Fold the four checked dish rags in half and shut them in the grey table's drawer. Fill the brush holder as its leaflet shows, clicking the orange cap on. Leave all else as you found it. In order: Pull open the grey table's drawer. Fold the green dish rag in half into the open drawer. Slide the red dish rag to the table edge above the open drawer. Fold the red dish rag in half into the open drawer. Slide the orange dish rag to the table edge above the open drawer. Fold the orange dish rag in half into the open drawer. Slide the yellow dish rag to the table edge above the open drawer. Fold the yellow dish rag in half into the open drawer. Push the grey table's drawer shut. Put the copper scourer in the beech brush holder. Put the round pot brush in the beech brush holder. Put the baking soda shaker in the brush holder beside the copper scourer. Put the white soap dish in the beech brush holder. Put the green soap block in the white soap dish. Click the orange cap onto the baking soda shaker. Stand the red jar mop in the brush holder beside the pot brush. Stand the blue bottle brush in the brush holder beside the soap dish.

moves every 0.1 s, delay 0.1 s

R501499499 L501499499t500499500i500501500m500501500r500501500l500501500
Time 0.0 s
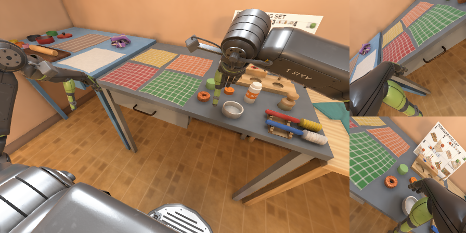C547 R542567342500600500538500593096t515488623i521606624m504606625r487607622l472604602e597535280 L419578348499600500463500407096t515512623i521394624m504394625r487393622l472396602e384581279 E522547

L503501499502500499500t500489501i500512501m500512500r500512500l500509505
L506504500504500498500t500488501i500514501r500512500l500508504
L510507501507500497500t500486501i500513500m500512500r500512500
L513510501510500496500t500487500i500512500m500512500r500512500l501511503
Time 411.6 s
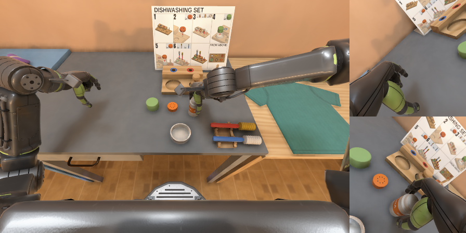C554 R522602341500600500483500599059t515510624i523584626m506583625r490540566l478539560e598530303 L421591339501599510492510401048t515496624i515410626m506456574r490460566l479461560e392600266 E500554

Rt500510500i500488500m500488500
Rt500497500i500488500m500489500
Rt500501499i500500499m500500499
Rt501512498i500501499m500501498r500500498l501501498
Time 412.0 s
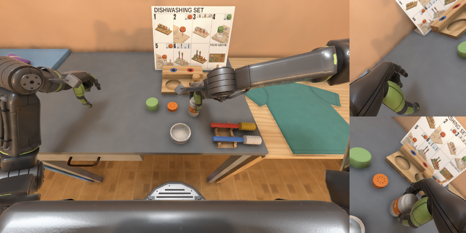C554 R522602341500600500483500599042t515514625i524571626m506570626r490540566l478539560e598530303 L421591339501599510492510401048t515496624i515410626m506456574r490460566l479461560e392600266 E500554

Rt502523496i499499499m500499498r500500497
Rt501518497i499492499m500493498l501500497
Rt501518497i499486498m499487497r500500497l500500498
Ri499485497m499486497r500500497l500500498
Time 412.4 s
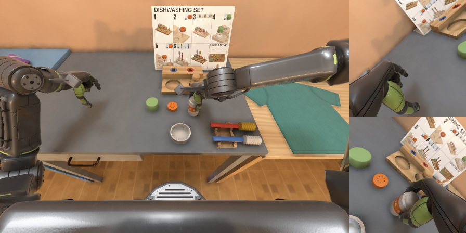C554 R522602341500600500483500599039t515520624i524575625m506574625r490540563l479539557e598530303 L421591339501599510492510401048t515496624i515410626m506456574r490460566l479461560e392600266 E500554

Rt501519496r500500497l500500498
Rt501521495i499489497m500490497r500500497l501501498
R501496499t501522495m500491497l501501498
R502491499i499490498r500501497l500501498
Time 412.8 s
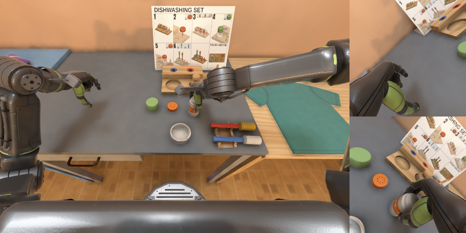C554 R522602341500600500483500599039t515518624i524572625m506571625r491540559l479540554e598530303 L421591339501599510492510401048t515496624i515410626m506456574r490460566l479461560e393600265 E500554

R502485501
R503482502l500500498
R505482504r499501499l500501498
R508485506500501500500
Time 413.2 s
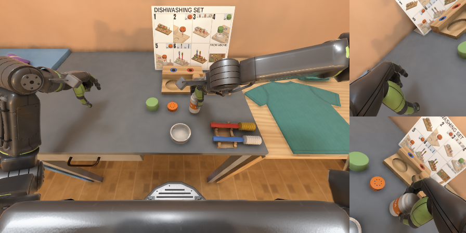C554 R523597341500600500483500599039t515518624i524573625m506571625r491541557l479541552e599527302 L421591339501599510492510401048t515496624i515410626m506456574r490460566l479461560e392600266 E500554

R511488509
R514490512i498489498r500502499
R517491516501500501500
R518492518501501501500
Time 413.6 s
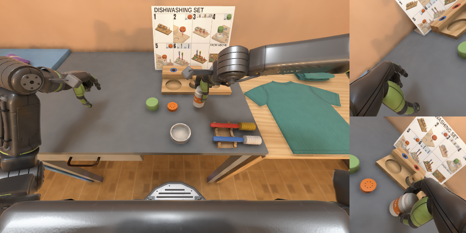C554 R528592346500600500484500599039t515518624i523573625m506571625r490543556l478542551e602526299 L421591339501599510492510401048t515496624i515410626m506456574r490460566l479461560e392600266 E500554

R519493519
R520494520
R519495520
R518496520500501500500
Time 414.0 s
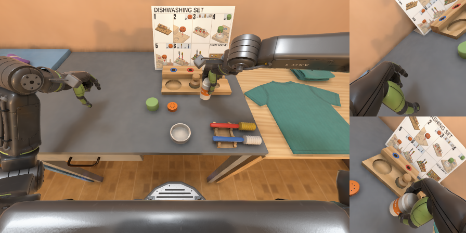C554 R535590355499600500485500599039t515518624i523573625m506571625r490543556l478542551e607527296 L421591339501599510492510401048t515496624i515410626m506456574r490460566l479461560e392600266 E500554

R517497520e501500499
R516499520501501500500
R515499520
R515500521500501500500
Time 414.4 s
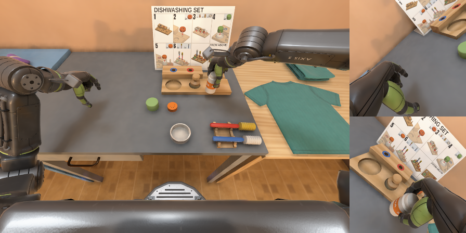C554 R542590364500600500486500599039t515518624i523573625m506571625r490543556l478542551e608528295 L421591339501599510492510401048t515496624i515410626m506456574r490460566l479461560e392600265 E500554

R514500522500501500500
R513501522
R512502520501501500500
R511503518
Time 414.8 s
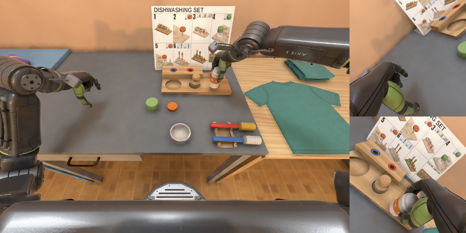C554 R548590374500600500487500599039t515518624i523573625m506571625r490543556l478542551e607530297 L421591339501599510492510401048t515496624i515410626m506456574r490460566l479461560e392600265 E500554

R510503516500501500500
R508505513
R506508508
R504509505
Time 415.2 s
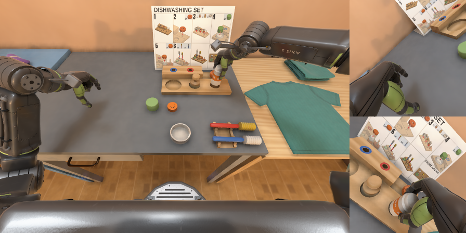C554 R552593381499600500488500599039t515518624i523573625m506571625r490543556l478542551e605532299 L421591339501599510492510401048t515496624i515410626m506456574r490460566l479461560e392600265 E500554

R502507503
hold
hold
hold
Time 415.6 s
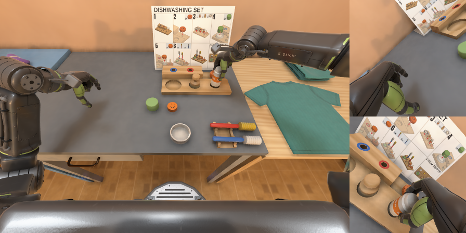C554 R552596382499600500488500599039t515518624i523573625m506571625r490543556l478542551e604534300 L421591339501599510492510401048t515496624i515410626m506456574r490460566l479461560e392600265 E500554

hold
R501499499
R501501499
R501503499
R500504499
R500504499
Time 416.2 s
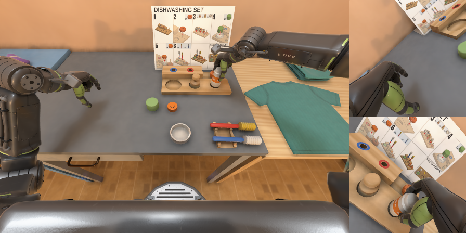C554 R552597383499600500488500599039t515518624i523573625m506571625r490543556l478542551e604535300 L421591339501599510492510401048t515496624i515410626m506456574r490460566l479461560e392600265 E500554

R500504499
R500503499
R500503498
R500503498
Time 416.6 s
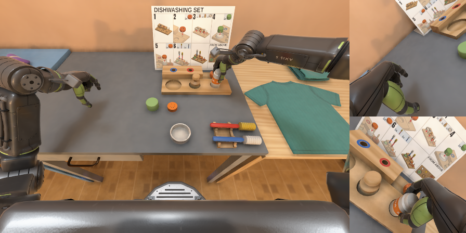C554 R552599383500600500488500599039t515518624i523573625m506571625r490543556l478542551e604536300 L421591339501599510492510401048t515496624i515410626m506456574r490460566l479461560e392600265 E500554

R501504499
R500503499
R500498499
hold
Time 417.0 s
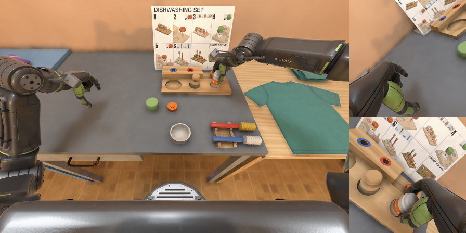C554 R552601383499600500488500599039t515518624i523573625m506571625r490543556l478542551e604536301 L421591339501599510492510401048t515496624i515410626m506456574r490460566l479461560e392600265 E500554

hold
hold
hold
Rt500521495
R501499499t500519496i499490498m500492498
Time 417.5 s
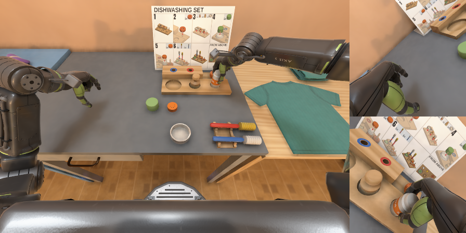C554 R552600382499600500488500599039t515518624i523573625m506571625r490543556l478542551e604536301 L421591339501599510492510401048t515496624i515410626m506456574r490460566l479461560e392600265 E500554

Rt500509499i500495499m500496499
Rt501500500i500501500m500501500
Rt501498500i500503500m500502500
Rt501496500i500505500m500504500
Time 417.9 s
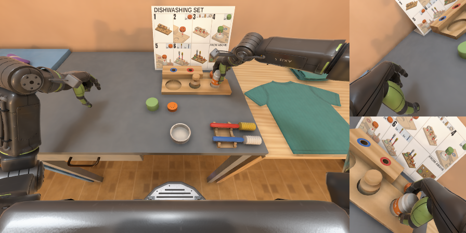C554 R553600382499600500488500599042t515516624i523574625m506572625r490543556l478542551e604536301 L421591339501599510492510401048t515496624i515410626m506456574r490460566l479461560e392600265 E500554

Rt500488500i500513500m500514500r500499502l500499501
Rt500488500m500514500r500498506l501498505
Rt500494500r500499504l500498504
Rr500497504l500500504
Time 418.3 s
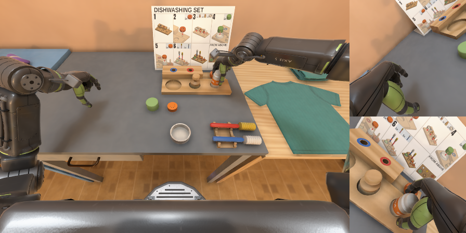C554 R553600382499600500488500599066t515505625i523586625m506586625r490541560l479540554e604536301 L421591339501599510492510401048t515496624i515410626m506456574r490460566l479461560e392600265 E500554

Rr500498504l500499504
Rt500501500l501499504
hold
R500500499r500500502
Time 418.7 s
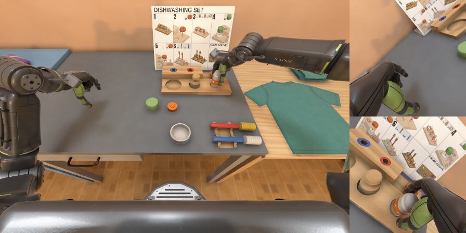C554 R553600382499600500488500599067t515506625i523587625m506587625r490539564l479539558e604536301 L421591339501599510492510401048t515496624i515410626m506456574r490460566l479461560e392600265 E500554

Rl500500501
Rr500501501
Rr500501501
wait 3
Lt500502501i501497500m499500507
Lt500508501i504491500m499495526
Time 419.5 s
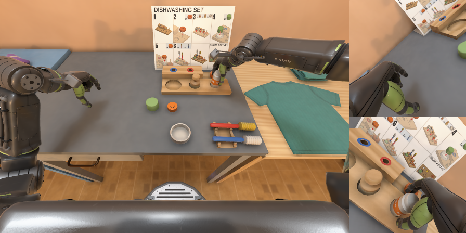C554 R552601382499600500488500599066t515506625i523587625m506587625r490540566l479539560e604536301 L421591339501599510492510401048t515496624i515410626m506456574r490460566l479461560e392600265 E500554

Lt500513500i506489500m499469545
Lt500512498i506490499m501445540
Lt500508498i504493498m501450521
Lm501468504
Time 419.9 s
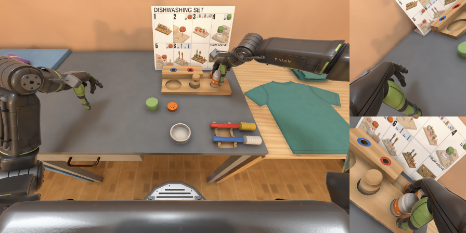C554 R552601382499600500488500599066t515506625i523587625m506587625r490540566l479539560e604536301 L421591339501599510492510401081t515508624i521398625m505427621r490460566l479461560e392600265 E500554

Li501497499m500486500
Lm500494500
hold
hold
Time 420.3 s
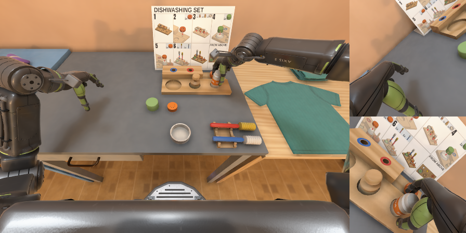C554 R552601382499600500488500599066t515506625i523587625m506587625r490540566l479539560e604536301 L421591339501599510492510401096t515513623i523396625m506394625r490460566l479461560e392600265 E500554

R500494499 L506499497500502500500e498498500
R500490499 L512499495500505500500e496495500
R500485499 L518498494499507500500e494492501
R500483499 L522498492499508500500e498494504
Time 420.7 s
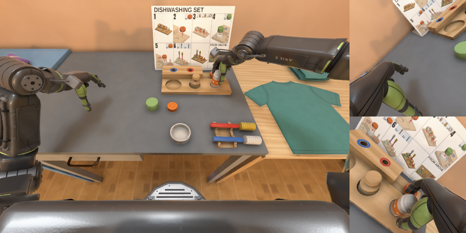C554 R552599382500600500488500599066t515506625i523587625m506587625r490540566l479539560e604535300 L423591338501599510489510401096t515513623i523395625m506394625r490460566l479461560e391599265 E500554

R500483499 L527499491499510500500
R501484499 L529500491498511500500e501496508
R501484499 L530499490498511500500e497491508
R501485498 L530500490499511501500e501494510
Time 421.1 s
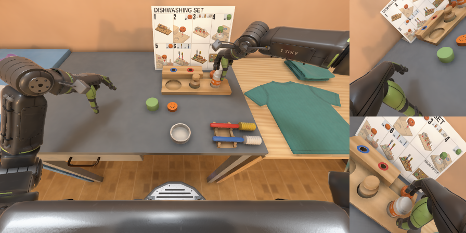C554 R552592382499600500488500599066t515506625i523587625m506587625r490540566l479539560e604533300 L435591335502600508475508404096t515513623i523395625m506394625r490460566l479461560e391597268 E500554

R500487496 L530500490499511500500
R500487496 L530500490499510500500
R501490496 L530500490499510500500e504495512
R501492495 L530501490499510500500e502493511
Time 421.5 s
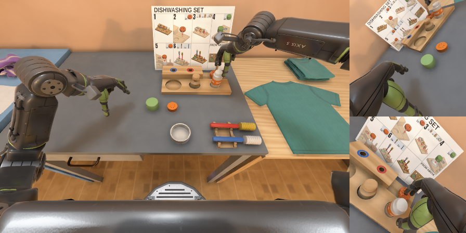C554 R553587382499600500488500599066t515506625i523587625m506587625r490540566l479539560e605531299 L447591331502600506460506409096t515513623i523395625m506394625r490460566l479461560e393596273 E500554

R501494494 L529501489499511500500
R501495494 L529500489499511500500
R502497493500499500500 L529501488499510501500
R502497491 L530501488500510501500
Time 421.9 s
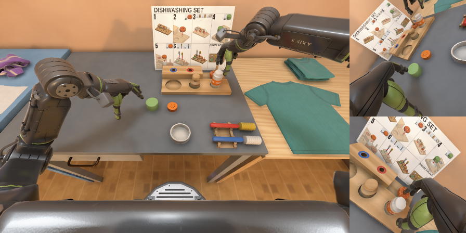C554 R553584380499600500488500599066t515506625i523587625m506587625r490540566l479539560e606530297 L460592327502600504446504416096t515513623i523395625m506394625r490460566l479461560e396594278 E500554

R502497489500499499500 L530501488500511500500
R502497488 L530501487499511500500e510494515
R502497488500499500500 L529501487499510500500e509492515
R501497488 L528501488499510500500
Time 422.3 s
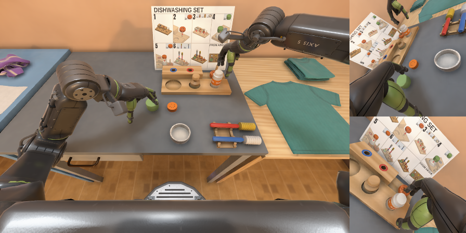C554 R554584376500600500487500599066t515506625i523587625m506587625r490540566l479539560e609529295 L473593322501600503433503426096t515513623i523395625m506394625r490460566l479461560e402594285 E500554

R502498488500499500500 L529502488499511500500
R502499487500499500500 L529503488499511501500
R502499487500499500500 L528503488500511501500
R502498487500499500500 L528503489500510500500
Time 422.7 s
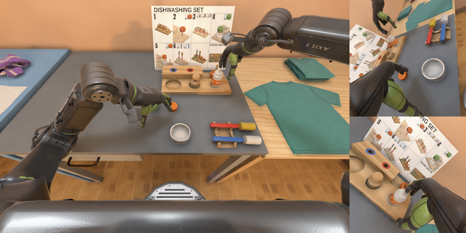C554 R555583371500600500485500599066t515506625i523587625m506587625r490540566l479539560e612529291 L486594318500600501422501437096t515513623i523395625m506394625r490460566l479461560e410594291 E500554

R501498487500499500500 L527504489499510500500
R501499488 L526506490499509500500
R501499488 L524509491500508500500
R501500489 L521510492501507500500
